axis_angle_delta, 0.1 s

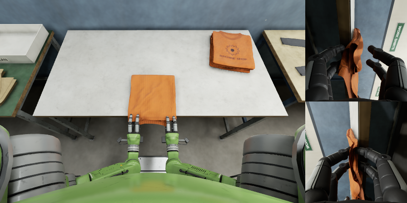R 367 -101 8, 99 0 -11, -11 0 -99, 2, tips 19 -13 146, 18 5 142, -18 6 143, -18 -13 146. L 372 100 11, 100 0 2, -2 0 100, 50, tips 19 33 146, 18 -33 146, -18 -33 146, -18 33 146. Base. Head 0 63. Camera 93 0 773, 45 0 -89, 0 -100 0

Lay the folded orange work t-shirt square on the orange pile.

right position: 0.0 0.0 0.0; gripper: 0.0; thumb: 0.0 1.5 -0.7; index: 0.0 -1.4 -0.7; middle: 0.0 -1.4 -0.7; ring: 0.0 2.3 -1.1
left position: 0.0 0.0 -0.4; gripper: 5.0; thumb: 0.0 0.0 0.0; index: 0.0 -0.1 0.0; middle: 0.0 0.0 0.0; ring: 0.0 0.0 0.0
